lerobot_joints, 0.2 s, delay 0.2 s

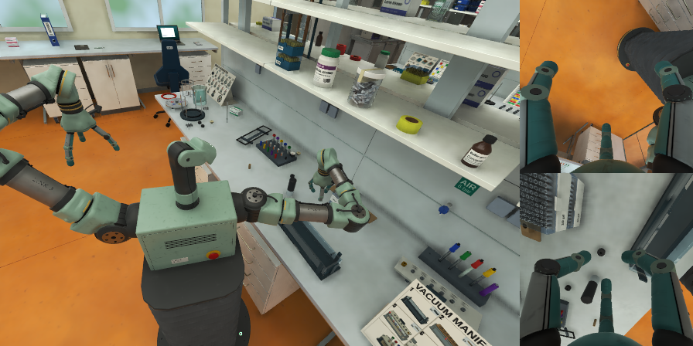R joints 97 113 -83 115 -141 126 39, 200 -614 1100, 4 -17 -99, -12 98 -17, 52, tips 0 -34 147, 29 17 147, -29 17 147. L joints -1 140 26 106 -73 114 -98, 310 327 1366, 1 -1 -100, 0 -100 1, 142, tips 0 82 147, 71 -41 147, -71 -41 147. Torso joints 450. Base. Camera -502 -19 1903, 72 -27 -64, -26 -96 11
{"right_j1.pos": 96.8, "right_j2.pos": 112.6, "right_j3.pos": -83.4, "right_j4.pos": 115.2, "right_j5.pos": -141.2, "right_j6.pos": 126.4, "right_j7.pos": 38.9, "right_grip.pos": 37, "right_thumb_x.pos": 0.0, "right_thumb_y.pos": -34.2, "right_thumb_z.pos": 146.8, "right_index_x.pos": 29.4, "right_index_y.pos": 17.0, "right_index_z.pos": 146.7, "right_middle_x.pos": -29.4, "right_middle_y.pos": 16.8, "right_middle_z.pos": 146.7, "left_j1.pos": -0.6, "left_j2.pos": 140.0, "left_j3.pos": 25.7, "left_j4.pos": 105.6, "left_j5.pos": -73.1, "left_j6.pos": 113.8, "left_j7.pos": -97.9, "left_grip.pos": 100, "left_thumb_x.pos": 0.0, "left_thumb_y.pos": 82.0, "left_thumb_z.pos": 146.6, "left_index_x.pos": 71.1, "left_index_y.pos": -41.0, "left_index_z.pos": 146.5, "left_middle_x.pos": -71.1, "left_middle_y.pos": -41.0, "left_middle_z.pos": 146.5, "t1.pos": 450.0, "forward.pos": 0.0, "left.pos": 0.0, "turn_left.pos": 0.0}

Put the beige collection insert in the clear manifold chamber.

{"right_j1.pos": 96.5, "right_j2.pos": 113.3, "right_j3.pos": -82.1, "right_j4.pos": 117.3, "right_j5.pos": -141.5, "right_j6.pos": 127.7, "right_j7.pos": 39.4, "right_grip.pos": 37, "right_thumb_x.pos": 0.0, "right_thumb_y.pos": -34.2, "right_thumb_z.pos": 146.9, "right_index_x.pos": 29.6, "right_index_y.pos": 17.2, "right_index_z.pos": 146.7, "right_middle_x.pos": -29.6, "right_middle_y.pos": 17.0, "right_middle_z.pos": 146.7, "left_j1.pos": 1.0, "left_j2.pos": 138.8, "left_j3.pos": 24.5, "left_j4.pos": 106.2, "left_j5.pos": -74.0, "left_j6.pos": 114.5, "left_j7.pos": -98.8, "left_grip.pos": 100, "left_thumb_x.pos": 0.0, "left_thumb_y.pos": 82.0, "left_thumb_z.pos": 146.6, "left_index_x.pos": 71.1, "left_index_y.pos": -41.0, "left_index_z.pos": 146.5, "left_middle_x.pos": -71.1, "left_middle_y.pos": -41.0, "left_middle_z.pos": 146.5, "t1.pos": 450.0, "forward.pos": 44.1, "left.pos": -52.6, "turn_left.pos": 8.7}
